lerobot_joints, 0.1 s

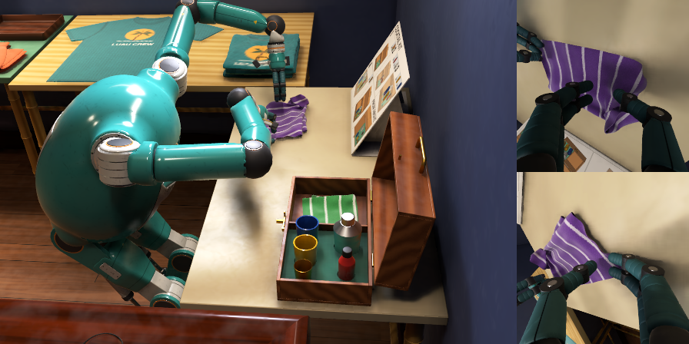R joints 118 20 -74 106 -123 69 55, 402 236 824, 28 52 -80, -38 -71 -60, 16, tips 0 -17 146, 12 16 147, -12 16 147. L joints 108 122 -84 108 -52 72 106, 412 428 859, 8 -39 -92, -17 90 -40, 29, tips 0 24 145, 12 -22 147, -12 -22 147. Torso joints 325. Base. Camera 640 -1384 1825, -14 81 -57, 99 13 -6
{"right_j1.pos": 117.9, "right_j2.pos": 19.9, "right_j3.pos": -74.3, "right_j4.pos": 106.2, "right_j5.pos": -122.6, "right_j6.pos": 69.0, "right_j7.pos": 54.6, "right_grip.pos": 13, "right_thumb_x.pos": 0.0, "right_thumb_y.pos": -17.2, "right_thumb_z.pos": 145.7, "right_index_x.pos": 11.5, "right_index_y.pos": 15.9, "right_index_z.pos": 146.7, "right_middle_x.pos": -11.5, "right_middle_y.pos": 15.9, "right_middle_z.pos": 146.7, "left_j1.pos": 107.9, "left_j2.pos": 121.6, "left_j3.pos": -84.4, "left_j4.pos": 108.1, "left_j5.pos": -51.7, "left_j6.pos": 72.2, "left_j7.pos": 105.8, "left_grip.pos": 23, "left_thumb_x.pos": 0.0, "left_thumb_y.pos": 23.6, "left_thumb_z.pos": 145.5, "left_index_x.pos": 11.5, "left_index_y.pos": -21.7, "left_index_z.pos": 146.5, "left_middle_x.pos": -11.5, "left_middle_y.pos": -22.4, "left_middle_z.pos": 146.5, "t1.pos": 324.5, "forward.pos": 0.0, "left.pos": 0.0, "turn_left.pos": 0.0}

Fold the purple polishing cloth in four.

{"right_j1.pos": 117.7, "right_j2.pos": 19.8, "right_j3.pos": -74.5, "right_j4.pos": 105.9, "right_j5.pos": -122.6, "right_j6.pos": 68.8, "right_j7.pos": 54.3, "right_grip.pos": 16, "right_thumb_x.pos": 0.0, "right_thumb_y.pos": -16.8, "right_thumb_z.pos": 146.0, "right_index_x.pos": 11.5, "right_index_y.pos": 18.7, "right_index_z.pos": 147.6, "right_middle_x.pos": -11.5, "right_middle_y.pos": 21.4, "right_middle_z.pos": 147.9, "left_j1.pos": 106.3, "left_j2.pos": 123.2, "left_j3.pos": -87.3, "left_j4.pos": 110.2, "left_j5.pos": -49.2, "left_j6.pos": 68.1, "left_j7.pos": 102.5, "left_grip.pos": 23, "left_thumb_x.pos": 0.0, "left_thumb_y.pos": 23.4, "left_thumb_z.pos": 145.4, "left_index_x.pos": 11.5, "left_index_y.pos": -21.5, "left_index_z.pos": 146.5, "left_middle_x.pos": -11.5, "left_middle_y.pos": -22.4, "left_middle_z.pos": 146.6, "t1.pos": 324.5, "forward.pos": 0.0, "left.pos": 0.0, "turn_left.pos": 0.0}
